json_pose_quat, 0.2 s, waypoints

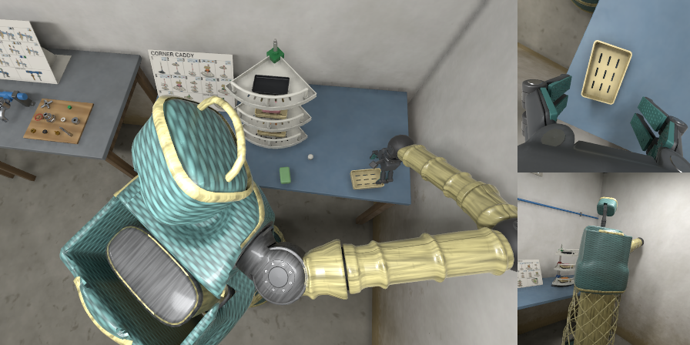R 679 -273 121, -1 0 -100, 70 72 -1, 104. Base. Camera 52 -221 1297, 22 27 -94, 66 -75 -6
{"arm": {"position": [0.679, -0.273, 0.121], "rotation": [0.005, -0.377, -0.926, 0.001], "gripper": 0.104}, "base": [0.000, 0.000, 0.000]}

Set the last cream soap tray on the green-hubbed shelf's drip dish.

{"arm": {"position": [0.678, -0.274, 0.111], "rotation": [0.001, -0.375, -0.927, 0.001]}}
